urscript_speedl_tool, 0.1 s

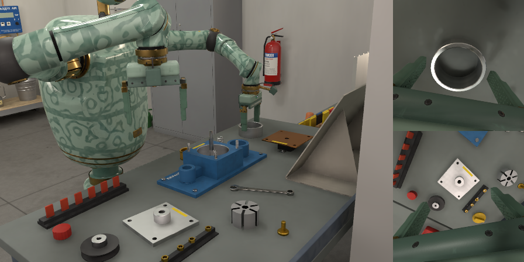R -100 237 848, 0 100 0, 99 0 11, 110. L 191 446 1441, 0 100 0, -51 0 -86, 110. Base. Camera 491, -1 31 95, 100 4 0

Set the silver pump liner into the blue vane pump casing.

speedl(in_tool([0.000, 0.000, 0.000, 0.00, 0.00, 0.00]), a=5) # right
rq_move(0) # right
speedl(in_tool([0.002, 0.005, 0.001, 0.00, 0.00, 0.00]), a=5) # left
rq_move(65) # left
set_base([0.000, 0.000, 0.00])
